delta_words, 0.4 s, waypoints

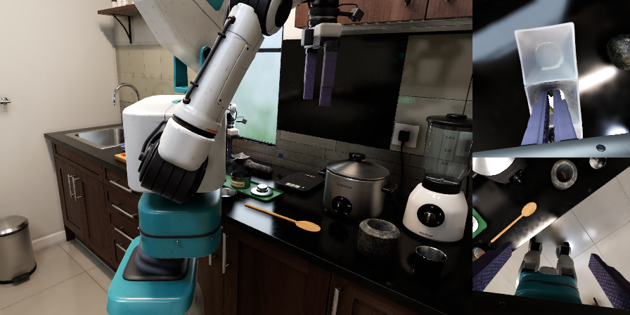R 201 79 797, 0 100 0, 6 0 -100, 128. L -32 478 1563, -1 100 1, 51 1 -86, 8. Base. Camera 511, 1 29 96, 100 -2 0

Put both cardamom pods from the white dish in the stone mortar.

R right 0 L left 15 up 4 near 7 tipaway 0 open 13 B500500500
